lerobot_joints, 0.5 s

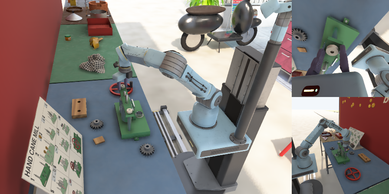R joints -29 48 -82 103 22 91 141, 503 -166 967, 0 0 -100, -80 -60 0, 41. Torso joints 436. Base. Camera 690 934 1650, -23 -79 -57, -97 24 5
{"j1.pos": -28.6, "j2.pos": 48.0, "j3.pos": -82.1, "j4.pos": 102.8, "j5.pos": 22.5, "j6.pos": 90.7, "j7.pos": 140.6, "grip.pos": 57, "t1.pos": 436.1, "forward.pos": 0.0, "left.pos": 0.0, "turn_left.pos": 0.0}

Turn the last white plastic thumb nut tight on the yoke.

{"j1.pos": -19.8, "j2.pos": 36.9, "j3.pos": -61.2, "j4.pos": 98.4, "j5.pos": 12.3, "j6.pos": 77.7, "j7.pos": 93.4, "grip.pos": 57, "t1.pos": 436.1, "forward.pos": 0.0, "left.pos": 0.2, "turn_left.pos": 0.0}
